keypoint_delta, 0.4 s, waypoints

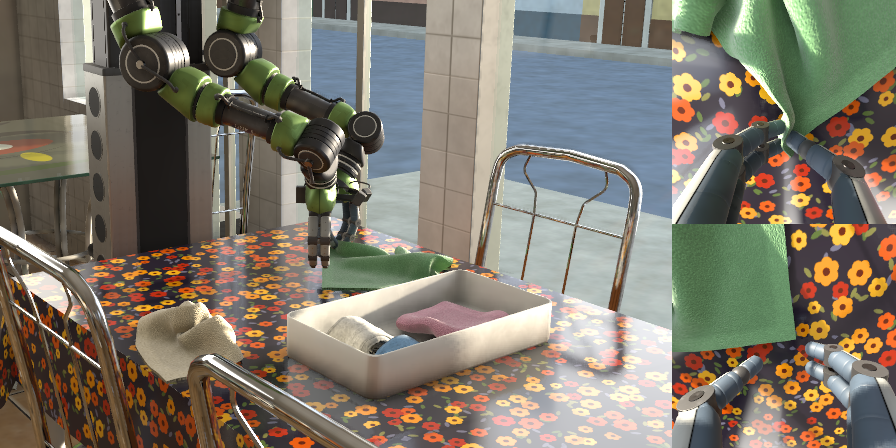R -21 548 1792, 0 100 0, -4 0 -100, 46, tips 0 -32 145, 12 31 147, -12 31 146. L 14 579 1994, -1 100 0, -76 0 -65, 0, tips 0 10 144, 12 -6 146, -12 -5 147. Base. Camera 1391, 0 26 97, 100 -2 0

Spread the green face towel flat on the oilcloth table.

R524517516497500505502500496t500500500i500500499m500500500 L500501500t500475486i500521488m500522488 B500500500
